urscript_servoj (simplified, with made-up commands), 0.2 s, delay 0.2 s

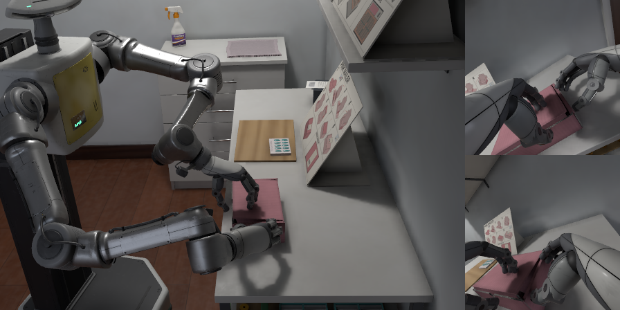R joints 33 42 -13 81 103 -63 12, 697 -234 867, -23 86 -46, 96 28 4, 64, tips 12 10 134, 25 91 135, 7 91 135, -11 91 132. L joints 88 9 -90 90 42 -92 121, 640 -173 885, 18 -2 -98, -95 -27 -17, 47, tips 13 -19 134, 25 -82 135, 7 -84 135, -12 -81 132. Torso joints 653. Base. Camera 950 -1261 1659, -24 84 -48, 97 25 -5
right: servoj([0.5800, 0.7279, -0.2197, 1.4078, 1.8058, -1.0945, 0.2055])
right: rq_move(96)
right: set_thumb([0.012, 0.010, 0.134])
right: set_index([0.025, 0.091, 0.135])
right: set_middle([0.007, 0.091, 0.135])
right: set_ring([-0.011, 0.091, 0.132])
left: servoj([1.5333, 0.1551, -1.5735, 1.5685, 0.7299, -1.6133, 2.1150])
left: rq_move(138)
left: set_thumb([0.013, -0.019, 0.134])
left: set_index([0.025, -0.082, 0.135])
left: set_middle([0.007, -0.084, 0.135])
left: set_ring([-0.012, -0.081, 0.132])
set_torso([0.653])
set_base([0.000, 0.000, 0.0000])

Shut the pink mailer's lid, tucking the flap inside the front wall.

right: servoj([0.5868, 0.7290, -0.2429, 1.3923, 1.7887, -1.1041, 0.2301])
right: rq_move(97)
right: set_thumb([0.012, 0.010, 0.133])
right: set_index([0.015, 0.089, 0.135])
right: set_middle([0.009, 0.093, 0.136])
right: set_ring([-0.011, 0.092, 0.132])
left: servoj([1.5040, 0.1669, -1.5020, 1.5367, 0.8383, -1.5576, 2.0356])
left: rq_move(133)
left: set_thumb([0.013, -0.017, 0.134])
left: set_index([0.025, -0.084, 0.135])
left: set_middle([0.006, -0.083, 0.135])
left: set_ring([-0.012, -0.085, 0.132])
set_torso([0.652])
set_base([0.000, 0.000, -0.0004])
